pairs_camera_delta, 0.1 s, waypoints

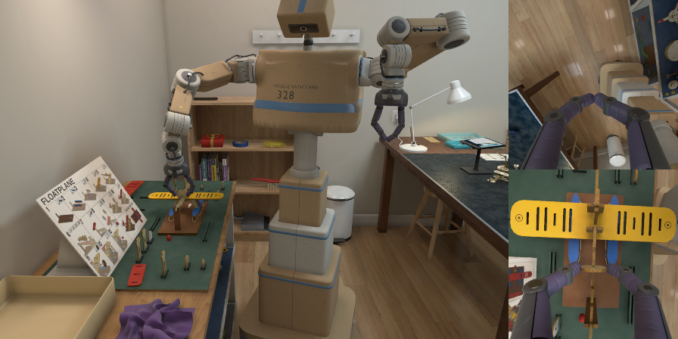R -276 88 1455, 2 78 62, 100 -1 -3, 33, tips 0 -25 146, 0 25 146. L 404 -99 1169, 1 95 31, -94 -10 32, 0, tips 0 9 145, 0 -5 146. Base. Camera 667, -1 -95 -31

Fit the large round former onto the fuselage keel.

R: position x=+0 y=+3 z=+1 rotation rx=-0.2 ry=+0.0 rz=+0.7 grip=-15 thumb thumb_x=+0 thumb_y=+10 thumb_z=-3 index index_x=+0 index_y=-14 index_z=-5 | L: position x=+0 y=+0 z=+0 grip=+1 thumb thumb_x=+0 thumb_y=-2 thumb_z=-1 index index_x=+0 index_y=+4 index_z=-2 | base forward=+0 left=+0 turn_left=-0.1
